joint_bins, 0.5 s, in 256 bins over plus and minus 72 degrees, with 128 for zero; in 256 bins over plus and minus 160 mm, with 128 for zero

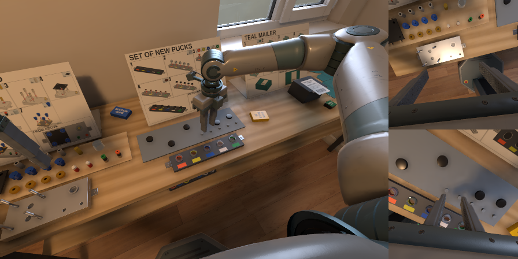R joints 95 44 -103 115 -90 80 -137, 545 -210 817, -1 0 -100, 46 -89 0, 38. L joints 109 63 -80 136 116 -102 77, 389 296 1014, 0 0 -100, 0 -100 0, 128. Torso joints 599. Camera 129 -22 1321, 62 -19 -76, -29 -96 0

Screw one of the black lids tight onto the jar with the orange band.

125 110 128 108 129 126 113 75 128 128 128 128 128 128 128 255 127
